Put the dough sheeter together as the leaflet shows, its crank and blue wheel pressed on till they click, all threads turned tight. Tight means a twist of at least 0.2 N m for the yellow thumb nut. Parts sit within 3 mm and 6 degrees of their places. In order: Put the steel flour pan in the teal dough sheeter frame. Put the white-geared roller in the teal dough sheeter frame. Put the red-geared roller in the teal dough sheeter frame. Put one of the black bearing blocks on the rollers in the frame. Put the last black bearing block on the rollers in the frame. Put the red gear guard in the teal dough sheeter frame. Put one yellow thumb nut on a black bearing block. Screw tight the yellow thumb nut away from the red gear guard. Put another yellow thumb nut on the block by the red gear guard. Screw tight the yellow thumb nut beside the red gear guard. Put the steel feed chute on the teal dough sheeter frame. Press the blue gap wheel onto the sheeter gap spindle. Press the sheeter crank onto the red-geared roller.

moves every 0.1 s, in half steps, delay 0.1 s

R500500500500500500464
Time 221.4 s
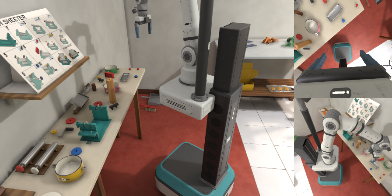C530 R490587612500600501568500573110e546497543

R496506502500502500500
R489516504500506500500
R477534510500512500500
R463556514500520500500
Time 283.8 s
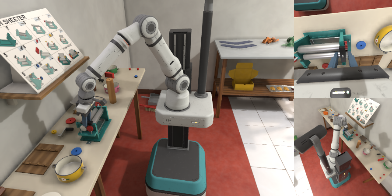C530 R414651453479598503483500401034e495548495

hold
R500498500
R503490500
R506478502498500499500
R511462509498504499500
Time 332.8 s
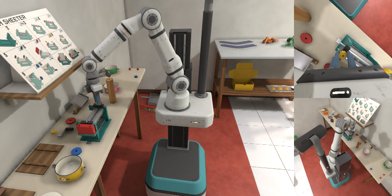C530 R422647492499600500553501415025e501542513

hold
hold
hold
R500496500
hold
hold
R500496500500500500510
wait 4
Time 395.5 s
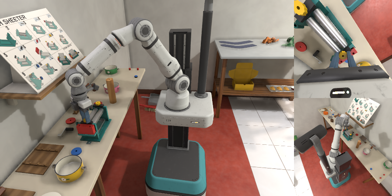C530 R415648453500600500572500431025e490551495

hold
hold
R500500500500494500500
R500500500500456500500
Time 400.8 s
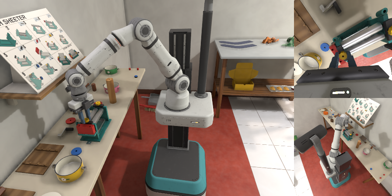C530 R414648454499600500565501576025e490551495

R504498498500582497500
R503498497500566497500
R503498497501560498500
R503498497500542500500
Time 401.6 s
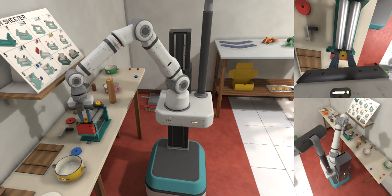C530 R415648453500600500600500507025e489551495

R502498501500534500500
R502498501500528500500
hold
hold
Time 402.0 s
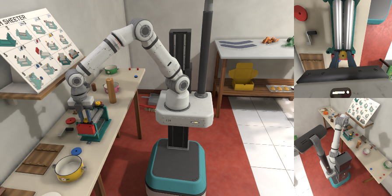C530 R415648453500600500600500492024e490551495

R503498500500504500540
R503498500500504500540
R503498500501502498540
R500500500501500498540
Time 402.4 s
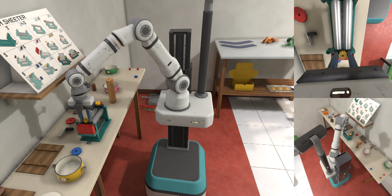C530 R415648453499600500600501490034e490550495

R499500502500500500540
R500500500500500500540
hold
hold
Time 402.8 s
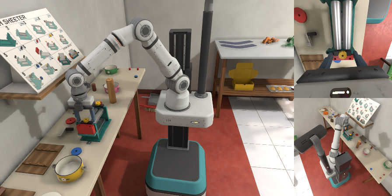C530 R415648453500600500600500490070e490551495

hold
hold
R499498502
R500486500
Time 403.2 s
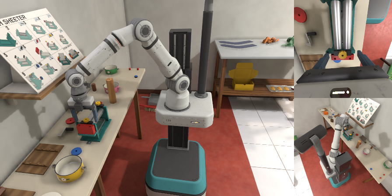C530 R415648453500600500600500490092e489551495

R500474503499500502500
R496460512496502505500
R487456526492502509500
R471466551485504522500
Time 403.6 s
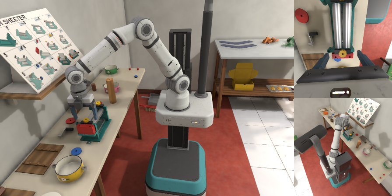C530 R414642455498600499599502490092e492548498

R457482579479504532500
R447496604473506540500
R446500615472504544500
R452500618474504546500
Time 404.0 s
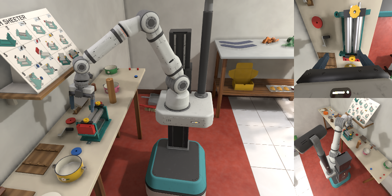C530 R407639468480597487597518486092e499543507

R458494615477502541500
R466496603482500535500
R470500594487500528500
R474510590490498522500
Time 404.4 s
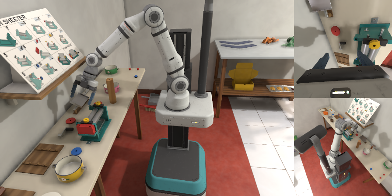C530 R399638491454584472589542480092e505540518

R473520591492496519500
R467538602492494514500
R463554609494492508500
R459562608495492503500
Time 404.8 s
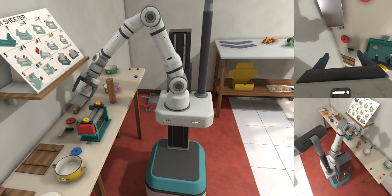C530 R394642510444576466583552478092e501541525

R459560598497492497500
R463550581498492493500
R467538563498492493500
R476524542499494494500
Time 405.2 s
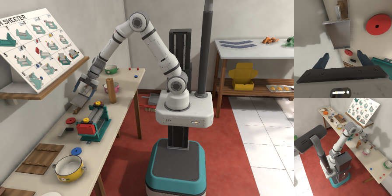C530 R385655532448575460585549482092e483551537

R484512526499498494500
R493504512500500497500
R496502505
hold
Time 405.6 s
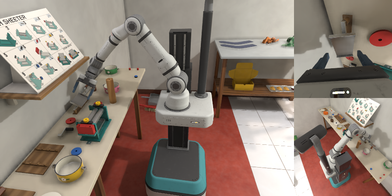C530 R382658537451577458587547483092e480554539

hold
hold
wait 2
R497508495500498500500
R493518489
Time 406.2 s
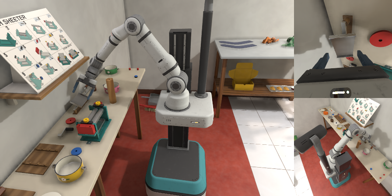C530 R382658537451576459587547483092e480554539

R487530484500496500500
R484534482
R484530485
R489520488
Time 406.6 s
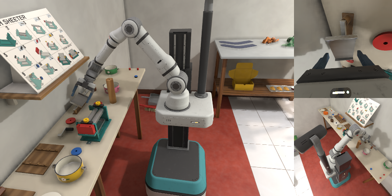C530 R379664533452576458587547485092e475557539

R495508493
hold
R500500500
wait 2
R500500500501500498472
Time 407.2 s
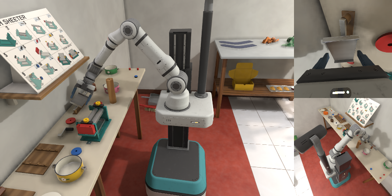C530 R378665532451576458587547485092e474558539

hold
hold
hold
hold
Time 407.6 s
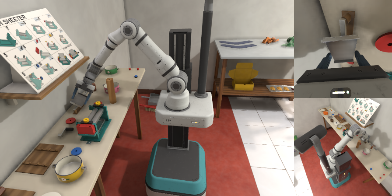C530 R378666532452577458587546485075e474558539

hold
R500492500
R500480500
R503460497500500503500
R506442492
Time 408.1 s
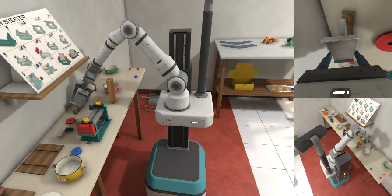C530 R378664532452577458587546485075e475558539

R518432474498500506500
R535438446495500509500
R552444416494502513500
R562446394494502513500
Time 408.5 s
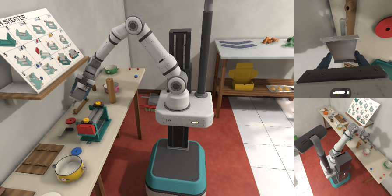C530 R383651525448574457585551484075e487548533

R562444381
R560444374
R553448371501498496500
R550456368503498490500
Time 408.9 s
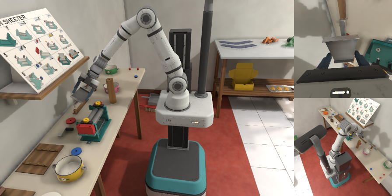C530 R394641505444570456582555482075e499542525

R541464376504498488500
R535472390503498490500
R527486412502498491500
R520508437502498494500
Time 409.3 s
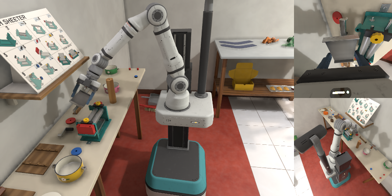C530 R402634480449575458585550484075e509538518

R511522460
R507528482
R501520496498500499500
hold
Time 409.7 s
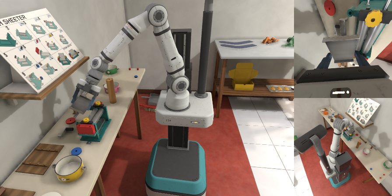C530 R405637470451576458587548486075e508539515

R499502502
hold
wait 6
R500500503
R499504504500500503500
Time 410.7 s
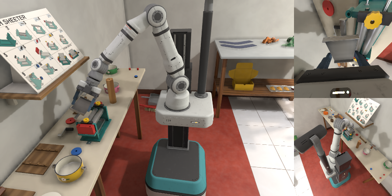C530 R405638470452577458587547486075e507539514

R498508506
R499510504
R500512503
R502512501
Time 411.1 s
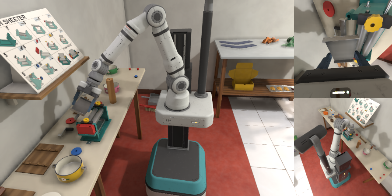C530 R405640471451576458587548486075e506540514

R500512500
R500510500
R500512500
R500512500
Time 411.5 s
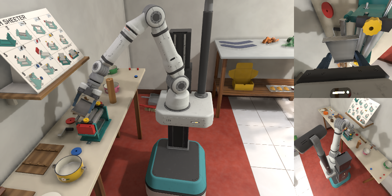C530 R405642471451576458587548486075e505540514

R500512500
R500512500
R500512500
R499512502
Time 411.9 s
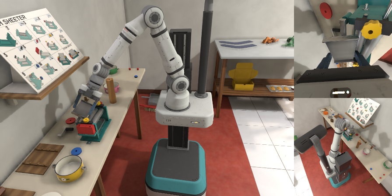C530 R405645471451576458587548486075e504541514

R499508502
hold
R500500500500500500500
hold
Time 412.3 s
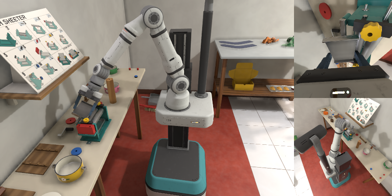C530 R405646471451576457586548485075e503541514

hold
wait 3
R498500499500500500510
hold
hold
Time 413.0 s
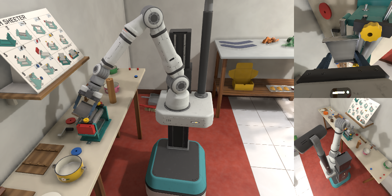C530 R405646471451576457587548485076e503541514

hold
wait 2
R503496503
R508488506
R512482510
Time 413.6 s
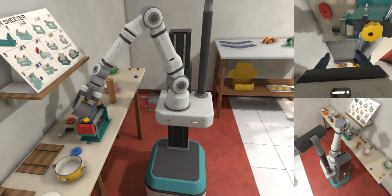C530 R405646471451576457586548485085e503541514

R511480512
R509486508
R505492504
hold
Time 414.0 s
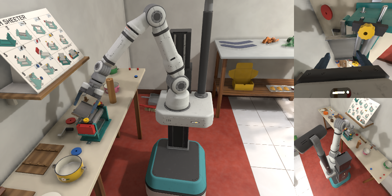C530 R407642473451576457586548485085e507539515

hold
hold
R502498507501500498460
R506494518502502494460
R511486537502506488460
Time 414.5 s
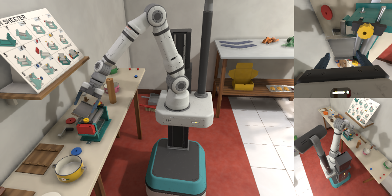C530 R407642474451576458587548485085e508539516

R519480559504510483500
R530470591507514475500
R540462617509516469500
R544460633512518466468
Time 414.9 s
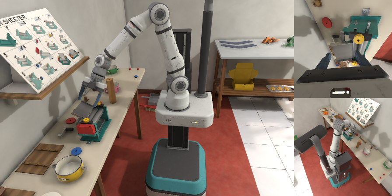C530 R412637488459583463591536480071e515537520

R546462637513520464500
R546468640516522464500
R548474641516522464500
R548484644519522464500
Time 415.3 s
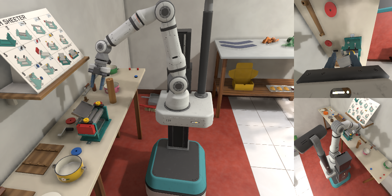C530 R420630512473593474594519471043e520536523

R547492643519522464500
R546504644520524462500
R544516643523524462500
R544526640524524463500
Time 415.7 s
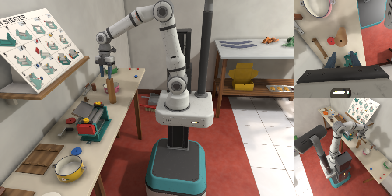C530 R430628540494599488590500457043e518536527

R543534638526524462500
R542542636527524463500
R539550637527524463500
R537556633529524464500
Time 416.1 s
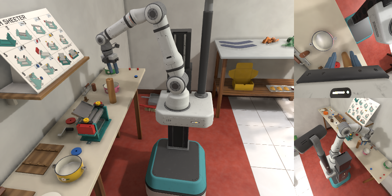C530 R438634568518598503580487441043e507540534

R537560630530524465500
R537562627534522468500
R537564627534520468500
R535566626536520468500
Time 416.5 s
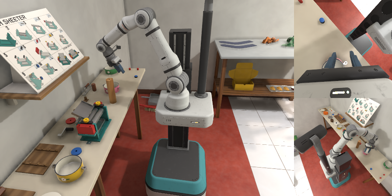C530 R447647597545587519563484424043e490550549

R532568623536518468500
R531564615535516472500
R528558605533514475500
R524548588529512480500
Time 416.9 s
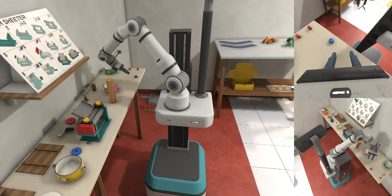C530 R453658619563572529551490415043e480561559

R518538571523508485500
R512524548516504490500
R507516529511502493500
R503508513
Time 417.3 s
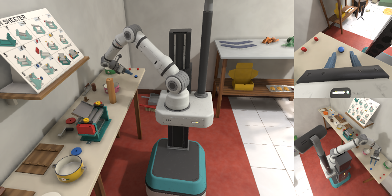C530 R457666634572559535544499410043e473572569

hold
hold
hold
hold
hold
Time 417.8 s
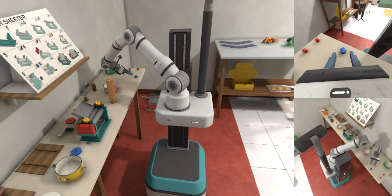C530 R458667635573557536544500410043e473574570

hold
R502512501
R506524505
R518532512
R532532518
R533526516
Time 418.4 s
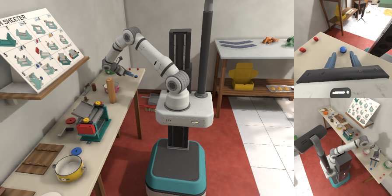C530 R460671637573557536544500410043e473576572

R526518513
R512508504
hold
R500500500
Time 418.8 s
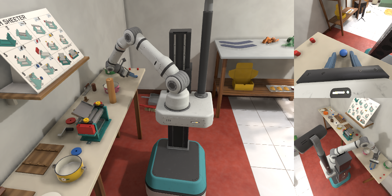C530 R465675639573557536544500410043e474576574

hold
hold
R500500500500500500472
hold
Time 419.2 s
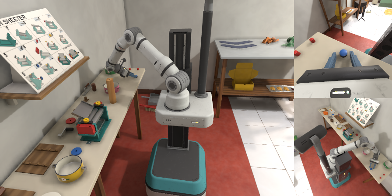C530 R464675639573557536544500410043e474577574

hold
hold
hold
hold
